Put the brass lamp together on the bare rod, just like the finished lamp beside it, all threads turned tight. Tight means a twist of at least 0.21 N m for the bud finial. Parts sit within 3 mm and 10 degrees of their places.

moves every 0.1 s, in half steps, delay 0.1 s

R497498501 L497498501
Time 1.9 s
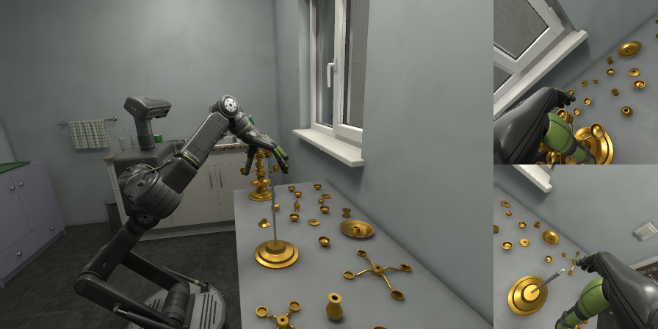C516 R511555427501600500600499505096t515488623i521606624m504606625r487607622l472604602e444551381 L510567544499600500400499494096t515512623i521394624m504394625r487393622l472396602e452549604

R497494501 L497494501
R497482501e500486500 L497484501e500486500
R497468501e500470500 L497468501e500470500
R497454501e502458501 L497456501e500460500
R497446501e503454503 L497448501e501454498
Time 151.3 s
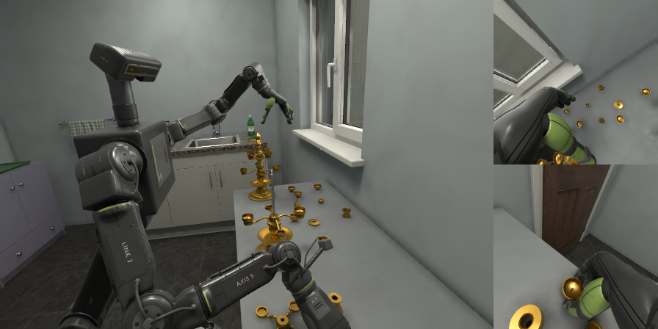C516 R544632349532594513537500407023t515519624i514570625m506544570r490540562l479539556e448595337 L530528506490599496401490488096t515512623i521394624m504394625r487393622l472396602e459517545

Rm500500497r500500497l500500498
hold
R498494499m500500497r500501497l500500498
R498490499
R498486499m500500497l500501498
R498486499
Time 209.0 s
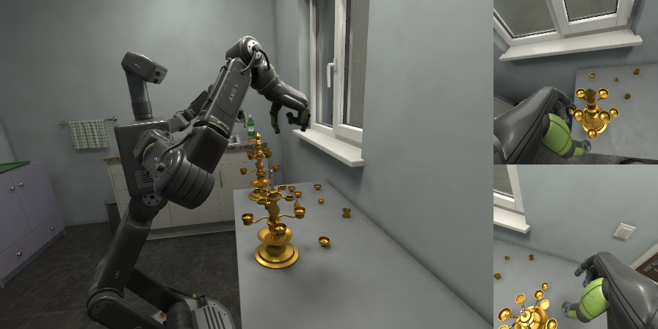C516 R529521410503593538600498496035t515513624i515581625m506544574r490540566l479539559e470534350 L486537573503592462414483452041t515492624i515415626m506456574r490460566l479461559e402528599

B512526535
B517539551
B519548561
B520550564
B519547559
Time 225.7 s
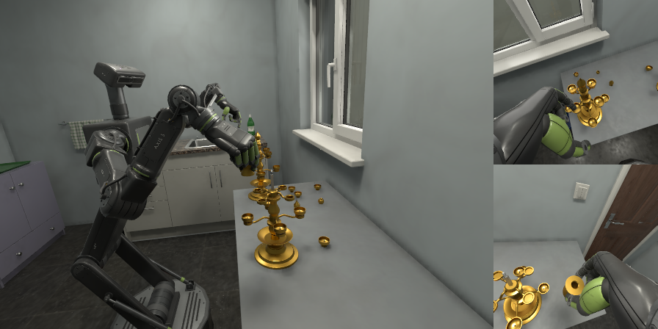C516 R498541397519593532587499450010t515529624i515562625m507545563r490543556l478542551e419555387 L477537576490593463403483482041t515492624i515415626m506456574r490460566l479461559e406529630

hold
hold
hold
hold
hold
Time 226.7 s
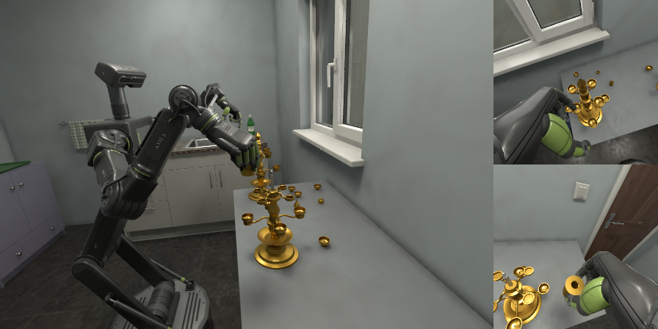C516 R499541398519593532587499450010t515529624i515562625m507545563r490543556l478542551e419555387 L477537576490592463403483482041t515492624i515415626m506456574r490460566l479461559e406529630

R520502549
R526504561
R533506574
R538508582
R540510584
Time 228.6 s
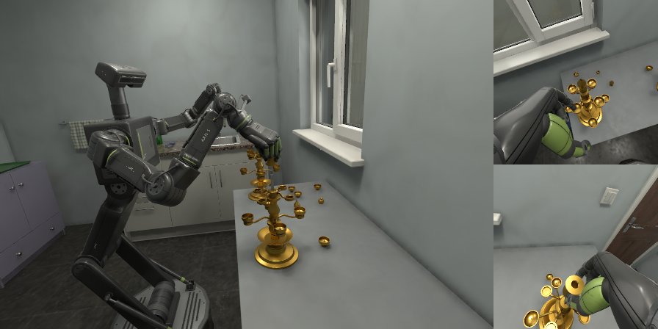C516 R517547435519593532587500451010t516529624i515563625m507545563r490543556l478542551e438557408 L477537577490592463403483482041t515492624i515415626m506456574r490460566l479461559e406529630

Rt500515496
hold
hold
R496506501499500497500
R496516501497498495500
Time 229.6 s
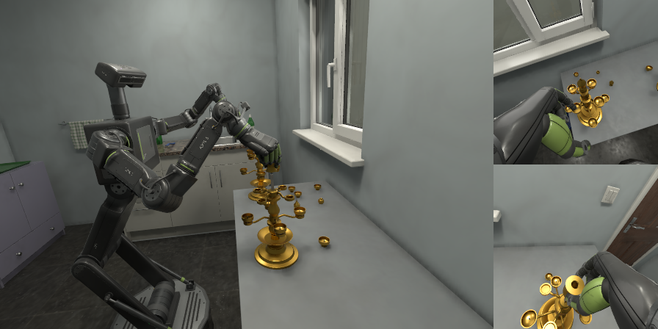C516 R517553435520593531587497451010t515529624i515563625m507545563r490543556l478542551e435562406 L477537577490592463403483482041t515492624i515415626m506456574r490460566l479461559e406529630

R497518501
R498520499
R496526499
R496532499
R498536499
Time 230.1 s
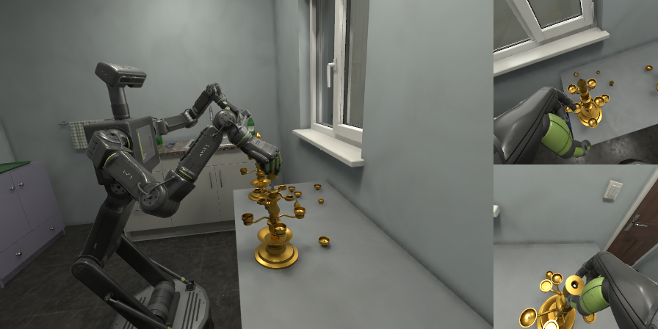C516 R517560435520593531587497451010t515529624i515563625m507545563r490543556l478542551e432567405 L477537577490592463403483482041t515492624i515415626m506456574r490460566l479461559e406529630

R498534499
R498528499
R496520499
R496512499
R496506499
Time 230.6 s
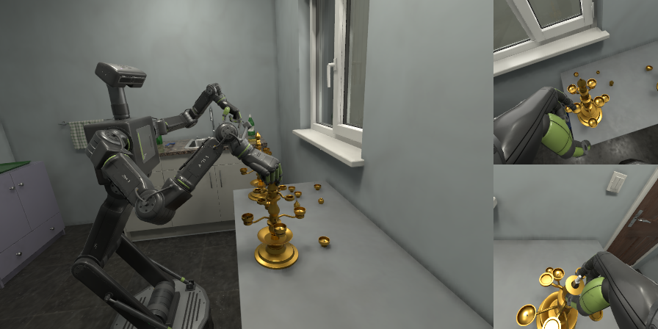C516 R517568435520593531587497451010t515529624i515563625m507545563r490543556l478542551e429570405 L477537577490592463403483482041t515492624i515415626m506456574r490460566l479461559e406529630

hold
hold
R498500499t500508498i501493498
Rt501500500i500499500
Rt500498500i500502500
Rt500496500i500504500
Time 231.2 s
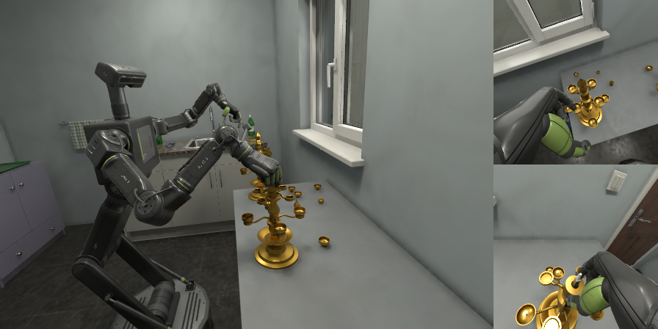C516 R517569435521593531587497451011t515528624i515563625m507545563r490543556l478542551e428571405 L477537577490592463403483482041t515492624i515415626m506456574r490460566l479461559e406529630

Rt500490500i500511500m500500502r500499502l500499501
Rt500480500i500521500m500499506r500497503l501498505
Rt500484500i500517500r500498506l500499503
Rt500491500i500509500m499500506r500499504l501499505
Rm499500505l501499504
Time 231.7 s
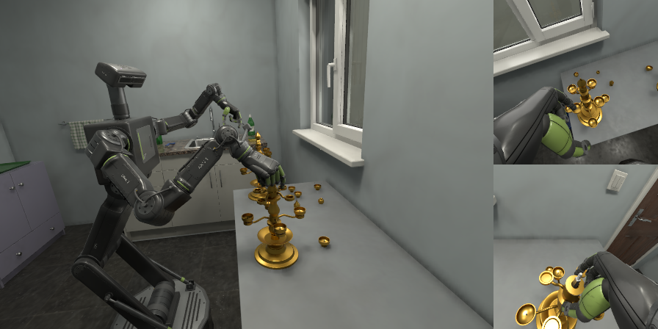C516 R517570435520593531587497451038t515510624i515583625m507544568r490540560l478540554e428571405 L477537577490592463403483482041t515492624i515415626m506456574r490460566l479461559e406529630

Rm500499505r500500502
Rr500500502l500500502
Rr500500502l500500501
R496492494r500500502
R494486487500498500500r500500502l500499501
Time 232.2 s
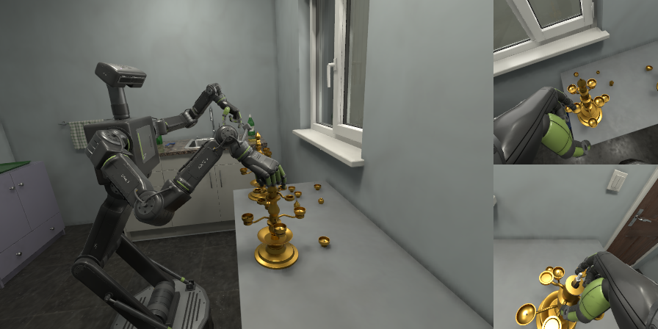C516 R517570435520593531587497451041t515508624i515585625m506543574r490540564l478540559e428571405 L477537577490592463403483482041t515492624i515415626m506456574r490460566l479461559e406529630

R490476478500494500500
R487464468500490500500
R494456467500484500500
R506452468499480502500
R523452474499478502500
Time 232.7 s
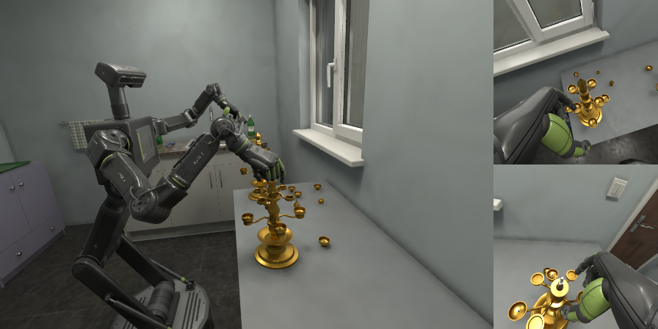C516 R515562428517593533592497460041t515508624i515585625m506543574r490540566l478539560e428567401 L477537576490592463403483482041t515492624i515415626m506456574r490460566l479461559e406529630

R538454481500478500500
R542460488500482500500
R535468490500486500500
R521478494500492500500
hold
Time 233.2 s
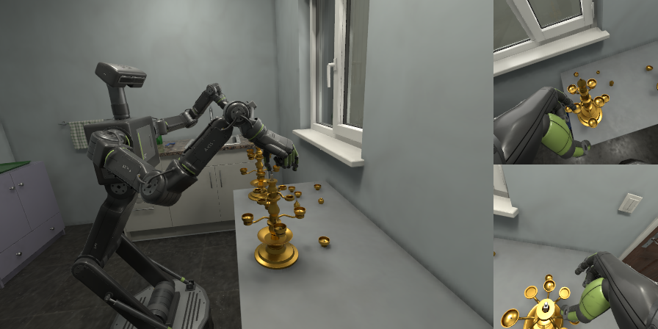C516 R525552424510593535597499476041t515508624i515585625m506543574r490540566l478539560e436556404 L477537577490592463403483482041t515492624i515415626m506456574r490460566l479461559e406529630

R498496499
hold
hold
B501501503
B506503512
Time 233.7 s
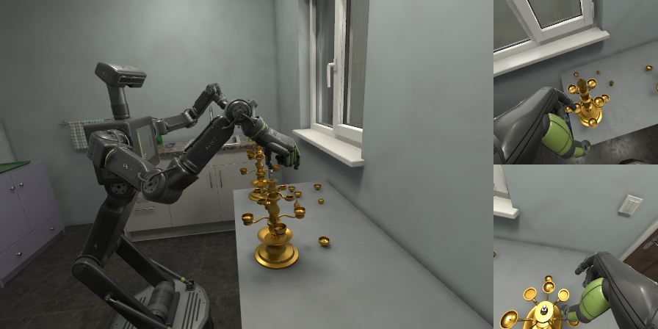C516 R525551424510593535597498476041t515508624i515585625m506543574r490540566l478539560e437554405 L477537577490592463403483482041t515492624i515415626m506456574r490460566l479461559e406529630

B512506526
B517509539
B522512551
B527515560
B530517568
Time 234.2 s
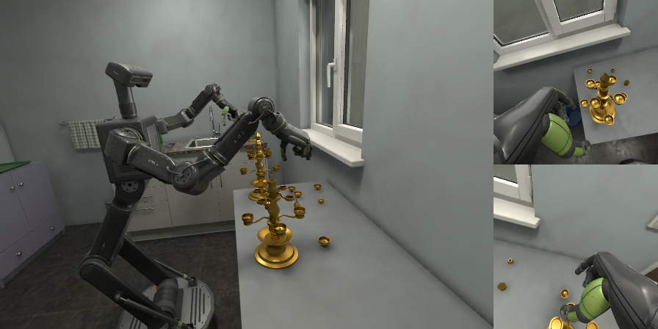C516 R542551451505593536599498489041t515508624i515585625m506543574r490540566l478539560e454554418 L475537596495593462406483469041t515492624i515415626m506456574r490460566l479461559e398529638

B532518572
B533519575
B533519575
B531519573
B529517568
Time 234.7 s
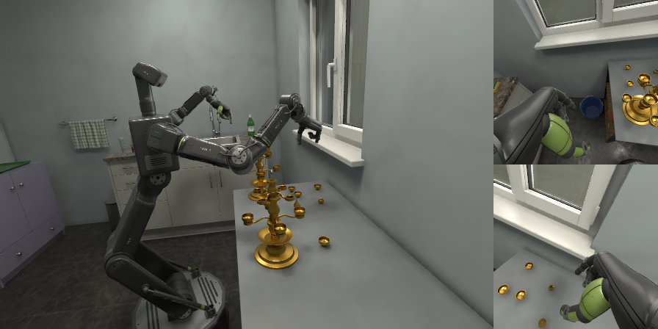C516 R566551515495593536599499517041t515508624i515585625m506543574r490540566l478539560e490554457 L461537636506592462418483445041t515492624i515415626m506456574r490460566l479461559e377529655

B526515560
B522512550
B517509539
B512506526
B506503513
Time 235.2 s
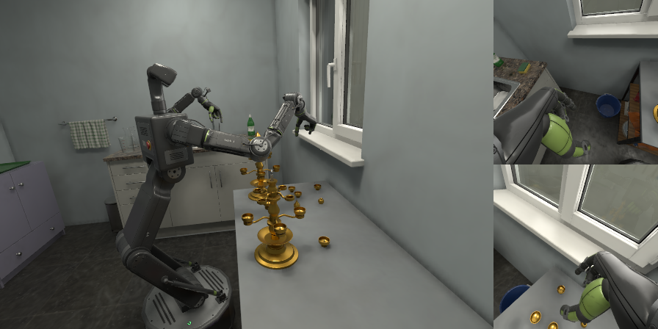C516 R571551562489593534594498535041t515508624i515585625m506543574r490540566l478539560e509554494 L445538661513592464430483430041t515492624i515415626m506456574r490460566l479461559e357529663

hold
hold
hold
hold
hold
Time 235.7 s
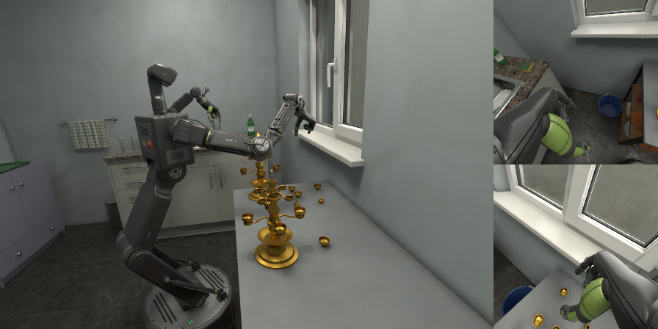C516 R571551564488593535593498536041t515508624i515585625m506543574r490540566l478539560e510554498 L444537661513592464431483430041t515492624i515415626m506456574r490460566l479461559e355529664

hold
hold
R497496497
hold
hold
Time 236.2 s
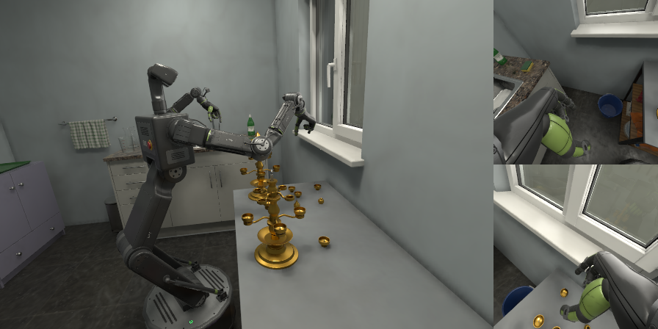C516 R571551565488593534593498536041t515508624i515585625m506543574r490540566l478539560e511554498 L444537662513592464431483430041t515492624i515415626m506456574r490460566l479461559e355529664

R498506499500496500500
R497516503500492500500
R492536504500490500500
R490554505500490500500
R487570506500488500500
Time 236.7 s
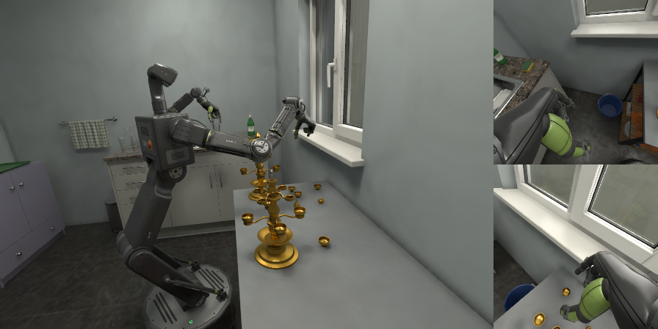C516 R570557566486593533591499542041t515508624i515585625m506543574r490540566l478539560e510556498 L444537662513592464431483430041t515492624i515415626m506456574r490460566l479461559e355529664

R484582510500486500500
R482592511500484500500
R482596511500484500500
R482596511499480502500
R482596509499476502500
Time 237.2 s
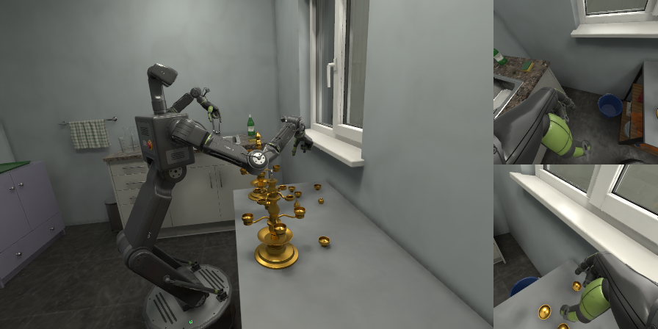C516 R566583569481593530583499556041t515508624i515585625m506543574r490540566l478539560e504570494 L444537662513592464431483430041t515492624i515415626m506456574r490460566l479461559e355529664

R482596509500474500500
R483598507501472498500
R485596506499472497500
R485592506498474499500
R485582506500478500500
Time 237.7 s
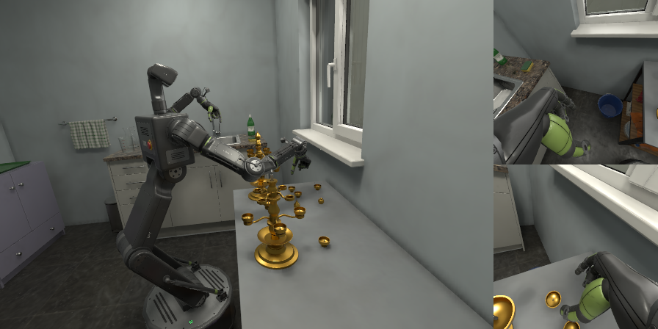C516 R563608571475594524568499573041t515508624i515585625m506543574r490540566l478539560e500576496 L444537662513592464431483430041t515492624i515415626m506456574r490460566l479461559e355529664

R487570506500480500500
R490552505500484500500
R489538507501488498500
R493522502
R496508501500498500500
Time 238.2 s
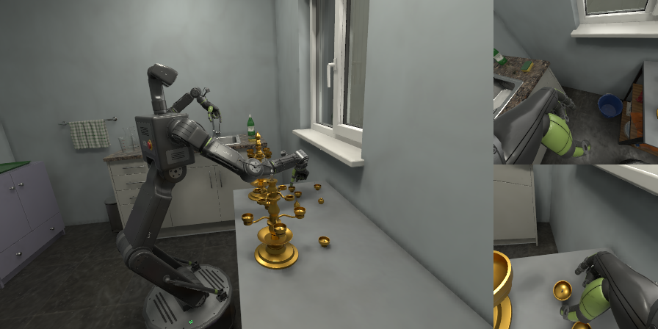C516 R560624573472594519556500583041t515508624i515585625m506543574r490540566l478539560e498579502 L444537662513592464431483430041t515492624i515415626m506456574r490460566l479461559e355529664

hold
hold
R491510501501500498500t500502500i500498500
R485522506t500504500i500495500
R485528508501500498500t500504500
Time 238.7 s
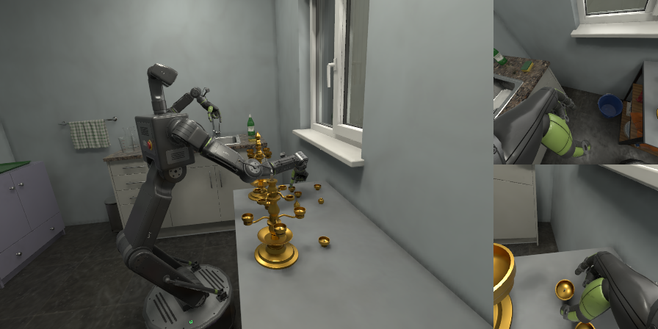C516 R559626573472594519556499583040t515509624i515584625m506543574r490540566l478539560e498580502 L444537662513592464431483430041t515492624i515415626m506456574r490460566l479461559e355529664

R490528505t500504500i500495500
R491522501501500498500t500504500i500495500
R496512501i500495500
Rt500504500i500495500 L499498497
Rt500504500i500495500
